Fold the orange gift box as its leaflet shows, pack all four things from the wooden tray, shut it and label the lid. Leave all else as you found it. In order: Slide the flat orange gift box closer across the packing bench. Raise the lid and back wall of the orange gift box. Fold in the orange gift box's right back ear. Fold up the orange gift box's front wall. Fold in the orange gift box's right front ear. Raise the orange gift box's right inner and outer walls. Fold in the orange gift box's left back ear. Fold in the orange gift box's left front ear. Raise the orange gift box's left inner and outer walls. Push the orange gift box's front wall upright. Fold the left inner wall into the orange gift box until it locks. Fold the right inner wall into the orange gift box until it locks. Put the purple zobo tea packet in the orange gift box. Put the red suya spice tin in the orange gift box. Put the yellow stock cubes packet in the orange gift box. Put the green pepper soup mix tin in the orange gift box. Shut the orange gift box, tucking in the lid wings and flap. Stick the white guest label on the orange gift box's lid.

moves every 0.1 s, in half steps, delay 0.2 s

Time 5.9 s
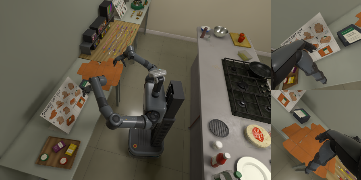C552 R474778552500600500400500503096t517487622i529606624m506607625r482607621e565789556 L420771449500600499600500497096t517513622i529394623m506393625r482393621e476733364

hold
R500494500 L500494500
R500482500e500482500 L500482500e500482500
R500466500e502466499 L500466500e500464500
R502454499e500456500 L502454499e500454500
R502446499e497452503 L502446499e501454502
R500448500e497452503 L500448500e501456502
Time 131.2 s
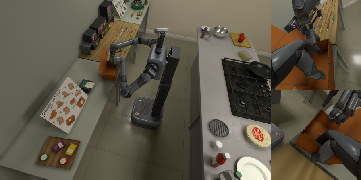C552 R451820598500600500486500401024t516529622i526569624m506570624r485570621e533764657 L465797569497600504547505412084t517503623i528403625m506403624r483403621e496785464

R500500500494500502500t502512497i499488497r500497499 L538512554508472506500
R500500500494500502500t502513497i499488497m500495499r500497499 L530516561509476508500
Rt502515496i499488497m500495499 L528518560509480508500
R500502500497500500500t502516495i499487496m500494498 L524516556509484508500
Rt502515495i499486496m500494498r500498500 L519514544506486508500
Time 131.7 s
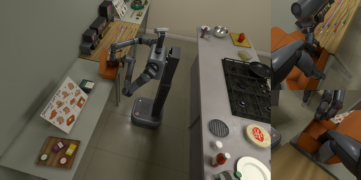C552 R451820599499600494486494401021t516530622i525567624m506569624r485569621e534765658 L475799581490599510568514428084t517503623i528403625m506403624r483403621e498792476

Rt502514496i499486496m500494498r500497500 L511508525
Rt502514496i499487496m500494498r500498500 L504502507
Rt502514496i499487496m500494499r500498500
Rt503514495i499487495m500494498r500498500
Rt503513495i499487495m500495499r500498500
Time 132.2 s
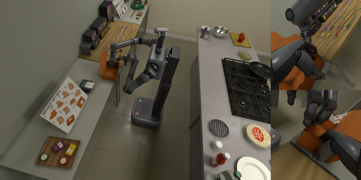C552 R451820599499600493486493401009t516538621i525562624m506564623r486566620e534765658 L479801591484598513574521436084t517503623i528403625m506403624r483403621e499795485

Rt503515494i499486495m500495498r500497500
Rt503516494i499485495m500494498r500497499
Rt503517493i499484494r500497499
Rt503518493m500493498r500497499
Ri499484494
hold
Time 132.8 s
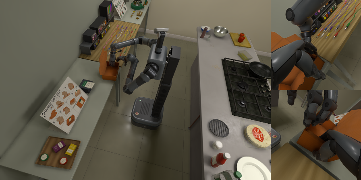C552 R451820599499600493486493401004t516540621i525559624m506561623r486563620e534765658 L479801591484598514574521436084t517503623i528403625m506403624r483403621e499795485

Rt504520492m500493497
R502500499 L493510501500496500500
R502504499 L483524501500492500500
R500506500i499483493m500492497e498496501 L483530501500494500500
R500510500 L490528498500496500500
R501512502 L495524497
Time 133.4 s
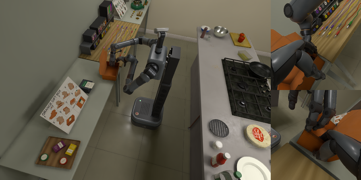C552 R451820598499600493486493401004t516540621i525559624m506561623r486563620e534766658 L477804591484598513576521439084t517503623i528403625m506403624r483403621e500796485

R501512502 L496526495
R500514500 L496526495
L495524497
Lm500502502
hold
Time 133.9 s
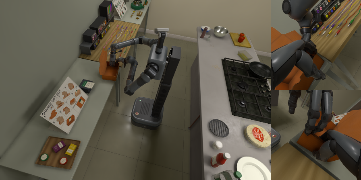C552 R451820598498600493486493401004t516540621i525559624m506561624r486563620e534765658 L477807591481597515576524440085t517503623i528403625m506401623r483403621e501797483

Lm500503503
Rt504518493i499484493
R500510500t502509497i500492497m500496498r500499500
R498504501t500499500i500501500m500501500r500501500
R498502501 Lm500503502
R500498500t500499500i500501500m500501500r500502500 Lm500503503
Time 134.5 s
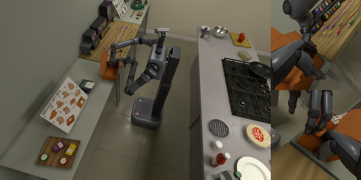C552 R451820598498600493486493401006t516539621i525560624m506562624r486563621e534765658 L477807591481597515576525440084t517503623i528403625m506402624r483403621e501797483

R498496501t500498500i500501500m500502500r500502500 L495522497m500503503
R498496501t500497500i500503500m500503500r500503500
R496496501t501490501i501506500m500506500r500505500 L493526495m500504502
R496496501t501490501m500504500 L493528495
R496496501t501492501i500504500r500502500 L493530495
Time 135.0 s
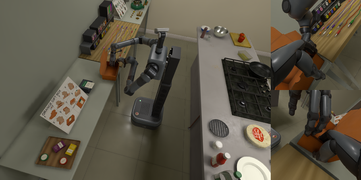C552 R452819598499600493486493401012t515536621i525564624m506565624r486567621e534765658 L477807591480597516576525440085t517503623i528403625m506401625r483403621e501797483

R497496503t501495501 L493530495m500506501
L493530495m500507501
R496502501m500501501 Lm500508501
Lm500509502
R496502501
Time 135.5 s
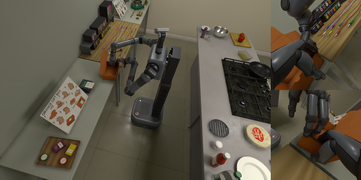C552 R452818598499600493486493401027t517525623i525569624m506569624r485570621e534764658 L477808590480597516575526440085t517503623i528403625m506400624r483403621e502797482

Lm500510502
hold
Lm500511502
R491506502 Lm500512502
hold
Lm500513502
hold
Lm500513502
